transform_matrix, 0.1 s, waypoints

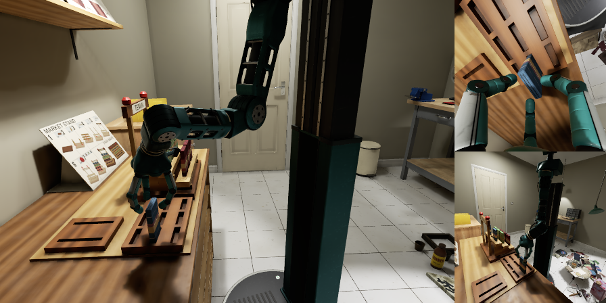R 457 88 136, 14 -5 -99, -24 97 -8, 50, tips 0 -35 152, 25 15 152, -30 18 152. Base. Camera 418 712 472, -25 -91 -32, -96 28 -3
matrix: -0.959 -0.244 0.144 0.457 -0.253 0.966 -0.046 0.088 -0.128 -0.081 -0.989 0.136; gripper: 0.050; thumb: 0.000 -0.035 0.152; index: 0.025 0.015 0.152; middle: -0.030 0.018 0.152
base: 0.000 0.000 0.000

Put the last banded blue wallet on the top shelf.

matrix: -0.959 -0.245 0.145 0.458 -0.253 0.966 -0.043 0.087 -0.130 -0.078 -0.988 0.127; index: 0.026 0.015 0.152; middle: -0.031 0.018 0.152
